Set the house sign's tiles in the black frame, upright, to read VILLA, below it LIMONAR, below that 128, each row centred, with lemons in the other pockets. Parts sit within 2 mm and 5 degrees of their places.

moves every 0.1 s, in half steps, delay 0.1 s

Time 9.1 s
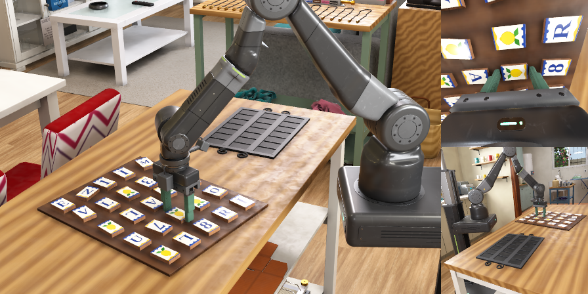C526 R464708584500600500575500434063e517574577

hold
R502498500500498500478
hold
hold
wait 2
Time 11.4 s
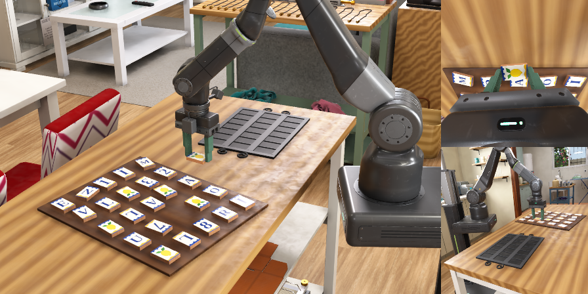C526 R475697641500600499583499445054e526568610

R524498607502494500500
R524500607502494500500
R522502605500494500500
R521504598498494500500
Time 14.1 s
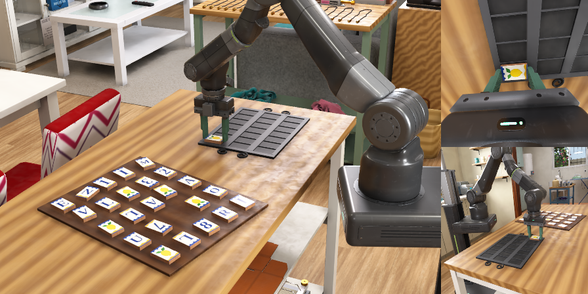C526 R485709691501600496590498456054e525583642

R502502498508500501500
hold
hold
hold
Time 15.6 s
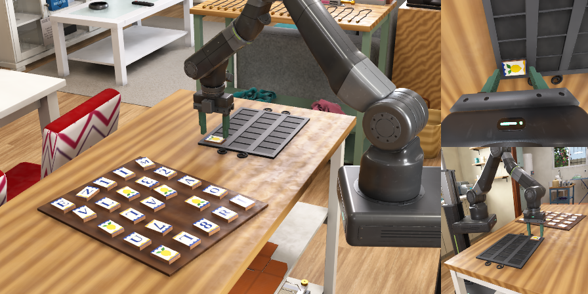C526 R484704690500600501589500455062e526580639

R463468446500508500500
R450476431500508500500
R443484420498508500500
R440490416498508502500
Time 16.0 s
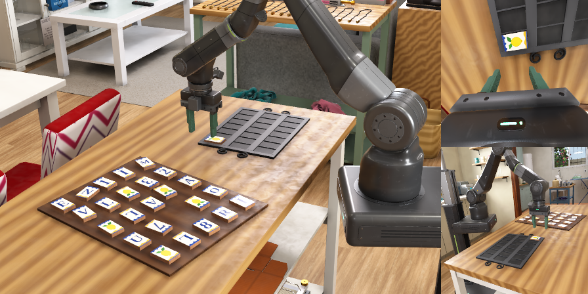C526 R475698677501600501586500449062e524577631

R438496414500508502500
R438498414500508500500
R438498416500508500500
R440498416498508502500
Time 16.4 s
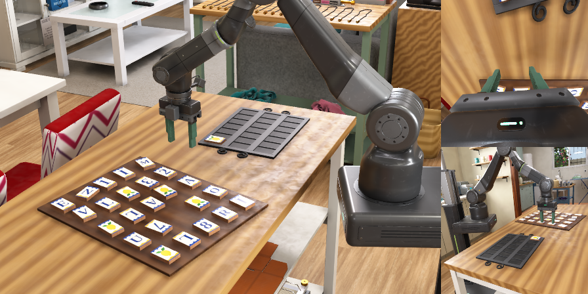C526 R461697658501600500583500444062e519577620

R440498414498508502500
R440500414500508500500
R438498416500508500500
R440498416500508502500
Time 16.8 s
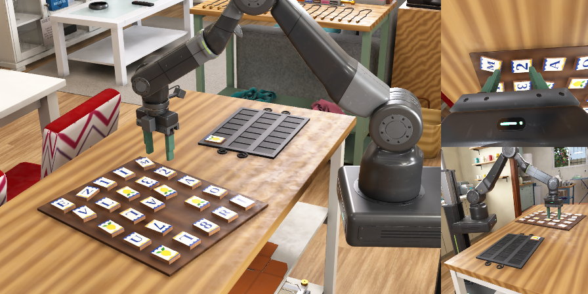C526 R447698640501600500579500439062e513580610

R440500416500508502500
R440498416500508500500
R440498416500508500500
R438498416498508502500
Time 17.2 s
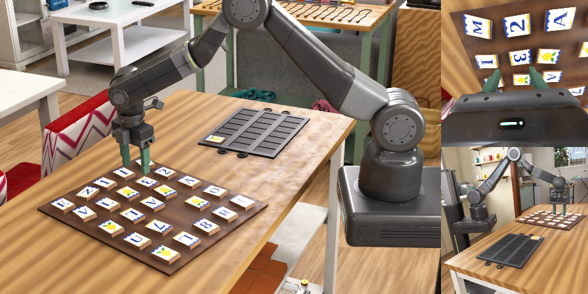C526 R433697621500600500575500434062e506585600

R440500416498508502500
R442502418500508500500
R443504422500508500500
R450508431500508502500
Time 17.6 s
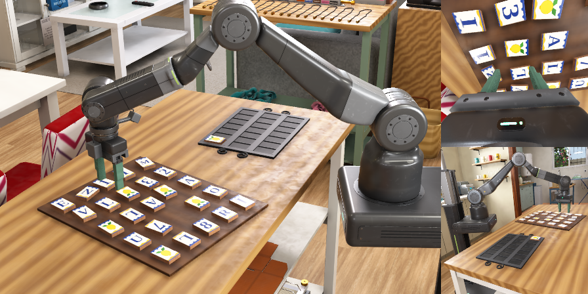C526 R419698603501600500571500429062e500593590

R459514442500508502500
R468518455500508500500
R477520470498506500500
R486518481498504502500
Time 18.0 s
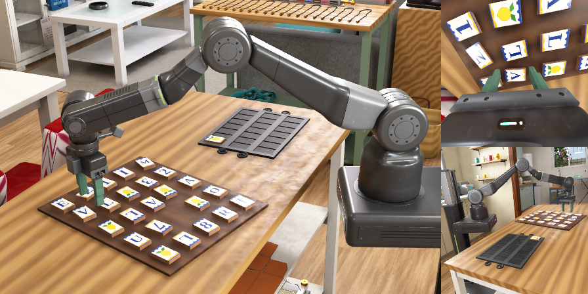C526 R410702591501600500566500425062e495603583

R493510489500504502500
R498504496
hold
hold
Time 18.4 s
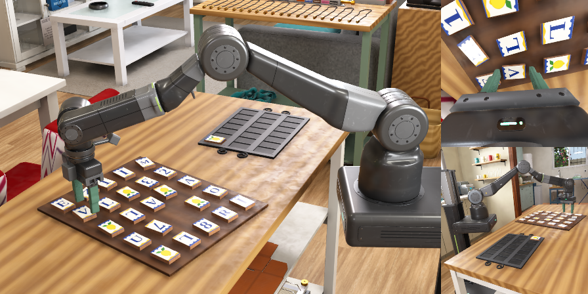C526 R409704589500600500565500424062e493607581

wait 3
R502500502
R502500504
hold
hold
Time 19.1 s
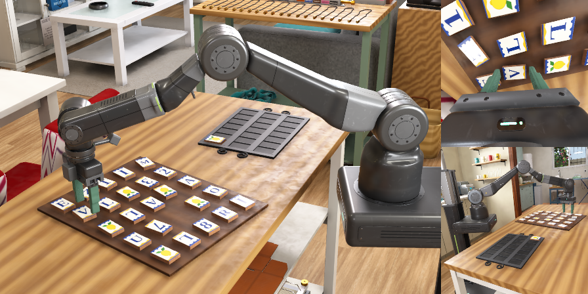C526 R409704589500600500565500424062e493607582

hold
R502508500
R502518500500498500500
R502520500
R500514500
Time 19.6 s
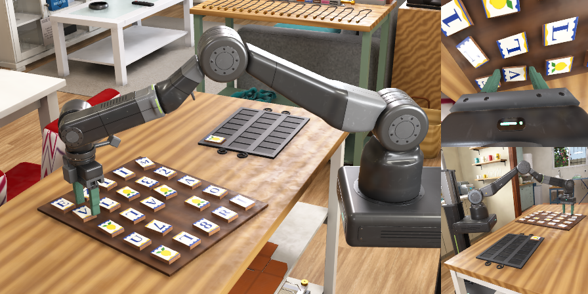C526 R409706589500600500565500424062e493608582

R502506500
hold
hold
hold
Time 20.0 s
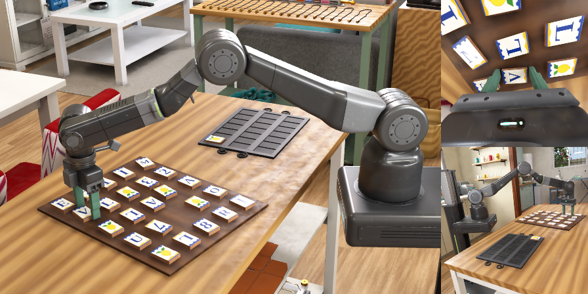C526 R409708589500600500565500424062e492609581

R502498500500500500479
hold
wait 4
R502496500
R502486500
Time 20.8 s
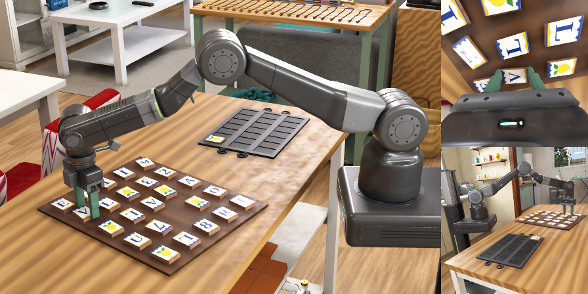C526 R409708589500600500565500424054e492609581

R504472502
R511464513500498500500
R521462528500494500500
R536466548500492500500
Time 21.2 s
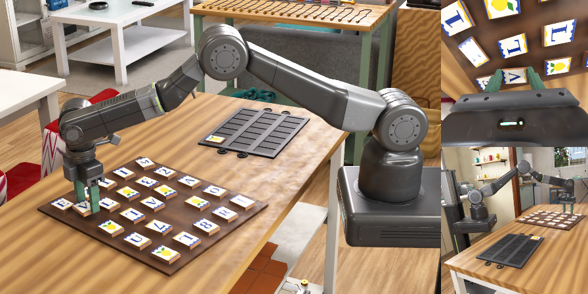C526 R409704590500600500566500425054e494606582

R546472563500492500500
R555482576500494500500
R560488582500494500500
R564494587500492500500
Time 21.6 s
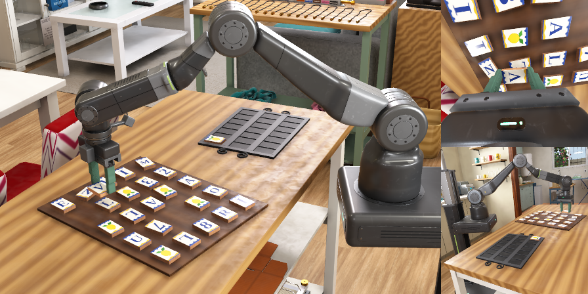C526 R419698603500600500570500428054e499595589

R564496587500492500500
R564498585500492498500
R564498585500492498500
R564498585500494500500
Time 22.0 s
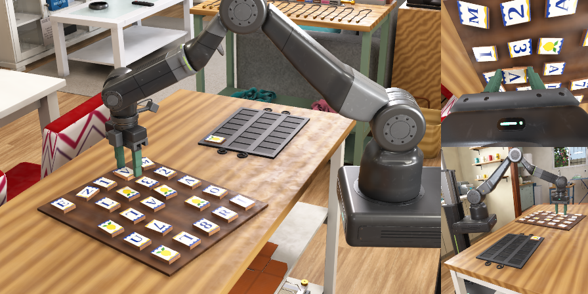C526 R433697622500600500574500433054e506586599

R564498585502494500500
R564498587502492500500
R562498586500492500500
R562498584500492500500
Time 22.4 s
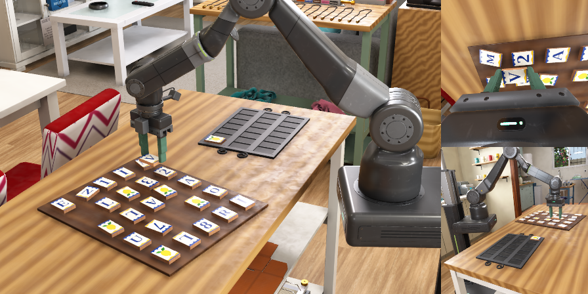C526 R447697641500600500578500437054e512581610

R564498583500492498500
R564498585502494498500
R562498584502494500500
R562498584500492500500
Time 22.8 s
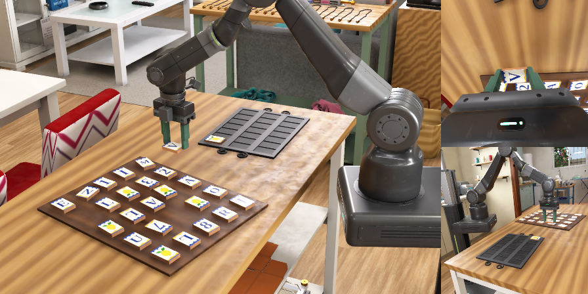C526 R460697660500600500581500442054e518578620

R564498585500492500500
R564498585500492500500
R562498582500494500500
R559502578500494500500
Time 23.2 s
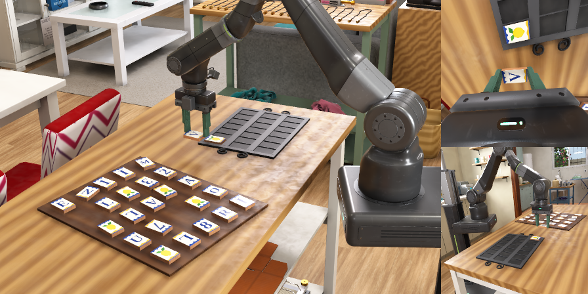C526 R474697679500600499585500447054e524577631

R555508572500492500500
R548514563498492500500
R541520552498492500500
R531524537498494500500
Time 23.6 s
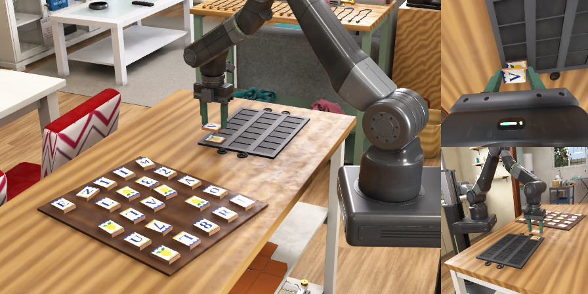C526 R486699695500600498587499451054e529579642

R522522524498496500500
R513516511498496500500
R506510505498498500500
R502504500
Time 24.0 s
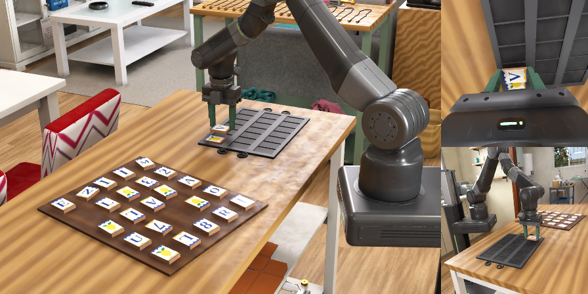C526 R491704702500600496589498455054e529583647

hold
hold
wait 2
R500498496
hold
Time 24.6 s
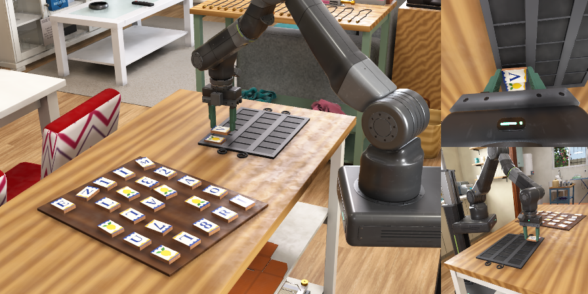C526 R491705702501600495589497455054e529584648

hold
hold
R502508498
R504518498
R502516502
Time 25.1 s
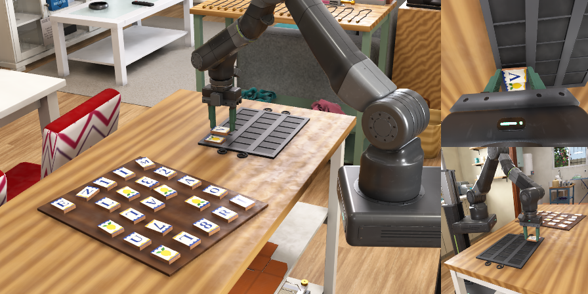C526 R491706702501600495589497455054e529584648

R500506504502500502500
R502502500506500501500
R502502496508500501500
hold
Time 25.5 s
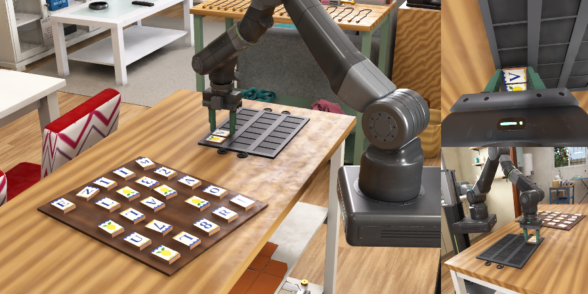C526 R491708702500600497589499455054e528585648

hold
hold
R502498498502500500510
R502498498502500500509
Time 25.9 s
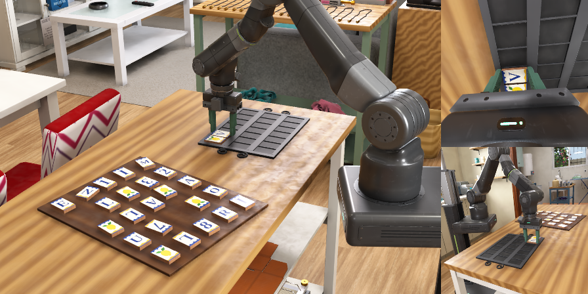C526 R491709702500600499589500455054e528585648

hold
hold
R502490498
R502476498
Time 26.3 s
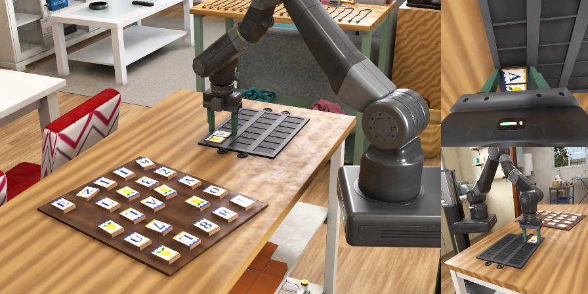C526 R491709702500600500589500455063e528585648

R495466493500502500500
R484462482500504500500
R469464467500506500500
R452468451500508500500
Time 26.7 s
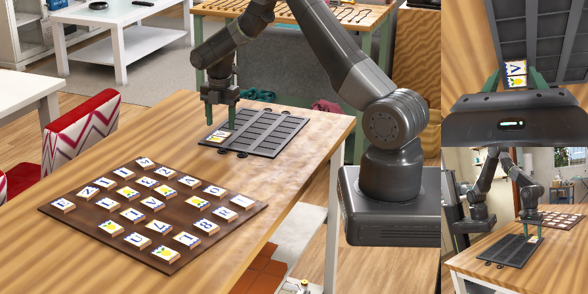C526 R488702700500600500588500453063e529581645

R440476438500508500500
R430484431500508500500
R427490427500508500500
R427496425500508500500
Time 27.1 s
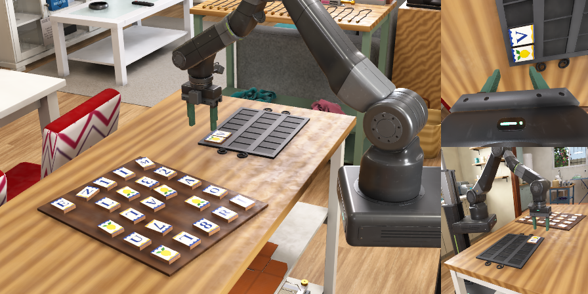C526 R474697686500600500585500448063e525579636

R427498425500508500500
R425500424500508500500
R425500424500508500500
R427498425500508502500
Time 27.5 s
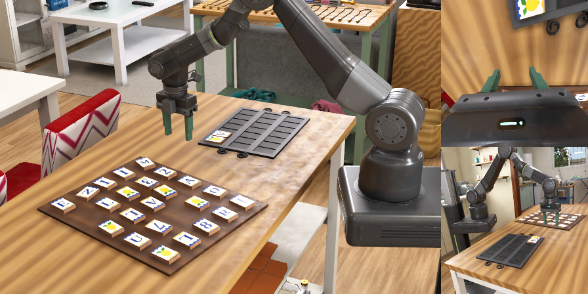C526 R457698670501600500582499443063e517582627

R427498427500508502500
R425498426500508500500
R427500427500508500500
R432504429500508502500
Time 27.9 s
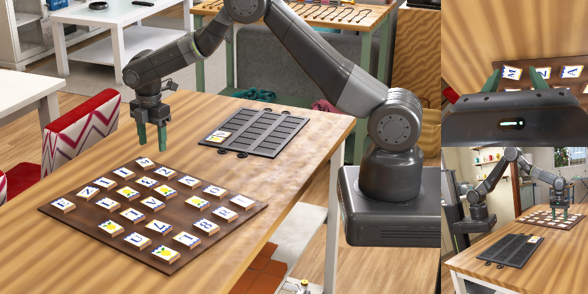C526 R440697654501600500578500438063e509587617

R440508438500508502500
R449514449500508500500
R460520460498508500500
R473520471498508502500
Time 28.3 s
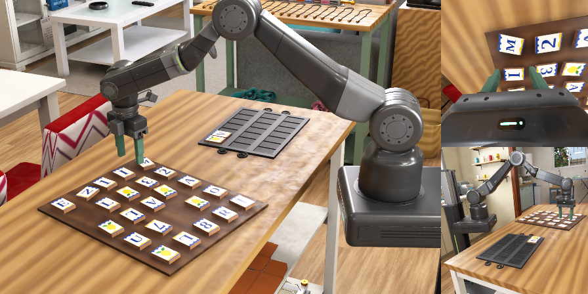C526 R427700641501600500574500433063e502594610

R484516480500506502500
R493510489
R496506496
R500500500
